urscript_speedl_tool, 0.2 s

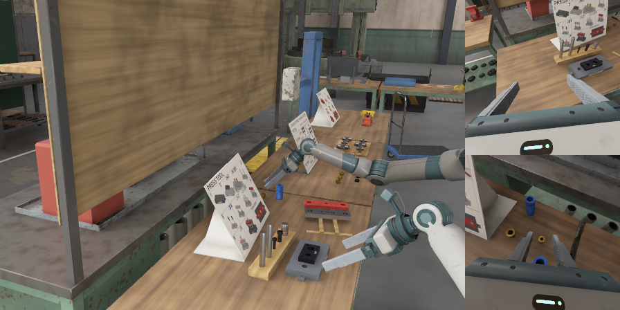R 181 722 1897, -69 73 2, 3 0 100, 52. L 286 564 982, -64 63 44, 56 0 83, 128. Base. Camera 798, 1 29 96, 100 -2 0

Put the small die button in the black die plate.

speedl(in_tool([-0.027, 0.005, 0.085, 0.00, 0.00, 0.00]), a=5) # right
rq_move(152) # right
speedl(in_tool([0.000, 0.000, 0.000, 0.00, 0.00, 0.00]), a=5) # left
rq_move(0) # left
set_base([0.000, 0.000, 0.00])
